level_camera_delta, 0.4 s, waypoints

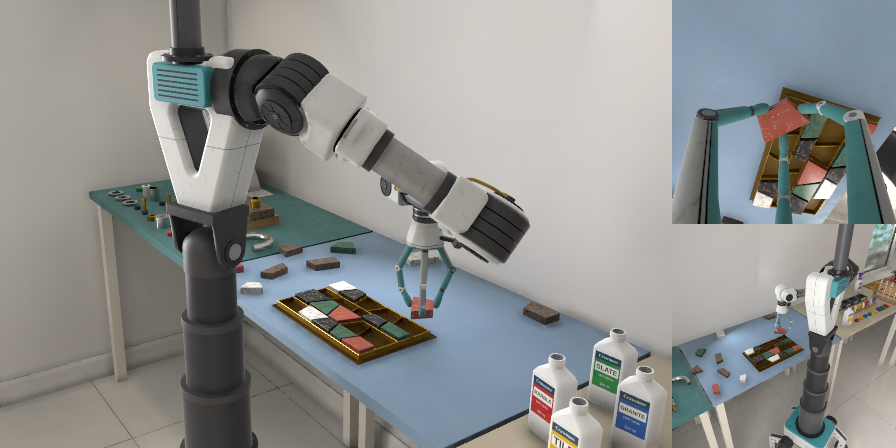R 197 683 1488, 0 100 0, -93 0 -38, 50, tips 0 -32 199, 26 16 199, -28 16 199. Base. Camera 752, 0 31 95, 100 0 0

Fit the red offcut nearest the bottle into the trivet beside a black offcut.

R432510556500420500485t500513497i488493497m516488495 B500500500
